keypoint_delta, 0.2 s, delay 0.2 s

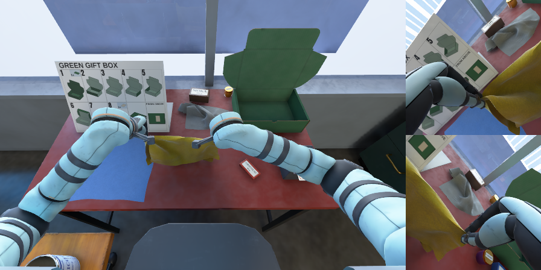R 41 509 348, 0 100 1, -5 -1 100, 0, tips 12 32 105, 14 44 106, 6 37 53. L -189 487 342, 1 100 1, 1 1 -100, 0, tips 11 -33 106, 14 -44 106, 5 -38 52. Base. Head 0 52. Camera 1464, 0 81 58, 100 0 0

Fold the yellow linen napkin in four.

R529483475498499498500500499t501513496i502488496m500500500 L516500478499500500499500500t503484496i502512496m500501500 B500500500
